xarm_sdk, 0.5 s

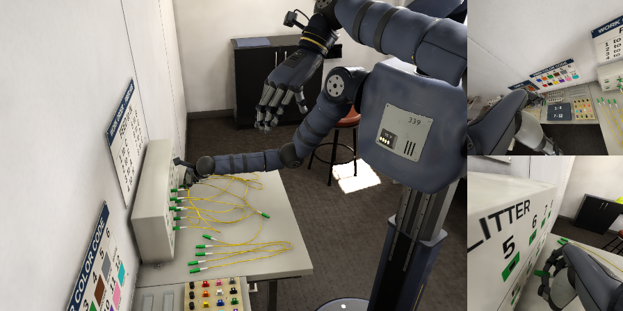R 452 -661 941, 37 -24 -90, -46 -89 5, 0, tips 17 36 106, 19 56 109, 7 45 63, -10 42 56, -22 42 51. L 433 -86 1471, 0 0 -100, -100 0 0, 96, tips 15 12 123, 21 -106 124, 4 -106 125, -13 -107 122, -28 -104 102. Base. Camera 863 419 1787, -44 -73 -53, -84 54 -5
right.set_servo_cartesian([451.6, -660.8, 940.5, 176.9, -25.8, -25.9])
right.set_gripper_position(0)
right.move_thumb(16.8, 36.0, 106.1)
right.move_index(19.2, 55.8, 108.9)
right.move_middle(6.6, 44.7, 62.6)
right.move_ring(-10.4, 42.2, 56.3)
right.move_little(-21.9, 41.9, 50.9)
left.set_servo_cartesian([433.0, -85.9, 1471.0, 179.9, 0.0, -90.0])
left.set_gripper_position(850)
left.move_thumb(15.1, 12.0, 123.1)
left.move_index(21.1, -105.7, 124.2)
left.move_middle(4.0, -106.2, 125.3)
left.move_ring(-12.5, -106.9, 121.6)
left.move_little(-28.1, -104.4, 102.2)
base.move(0.0, 0.0, 0.0)

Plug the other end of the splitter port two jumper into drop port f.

right.set_servo_cartesian([453.1, -661.8, 941.6, 177.0, -25.9, -29.7])
right.move_thumb(19.6, 53.2, 95.6)
right.move_index(22.2, 37.6, 96.0)
right.move_middle(6.6, 45.0, 63.2)
right.move_ring(-10.7, 42.1, 56.5)
right.move_little(-21.3, 41.1, 51.3)
left.set_servo_cartesian([433.0, -85.6, 1471.1, 179.9, 0.0, -90.0])
